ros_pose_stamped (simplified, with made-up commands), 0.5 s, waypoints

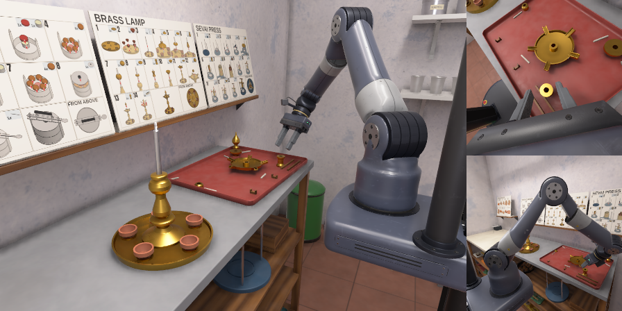R 445 -266 87, 24 53 -81, 91 -40 1, 48. Base. Camera 1 829 427, 49 -81 -31, -85 -52 0
pose: {position: {x: 0.4447, y: -0.2662, z: 0.0872}, orientation: {x: -0.797, y: -0.520, z: -0.261, w: 0.165}}
gripper: {position: 0.0477}
base: {forward: 0.0000, left: 0.0000, turn_left: 0.000}

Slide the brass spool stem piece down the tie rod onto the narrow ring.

pose: {position: {x: 0.4486, y: -0.2574, z: 0.0457}, orientation: {x: -0.797, y: -0.520, z: -0.261, w: 0.165}}
gripper: {position: 0.0577}
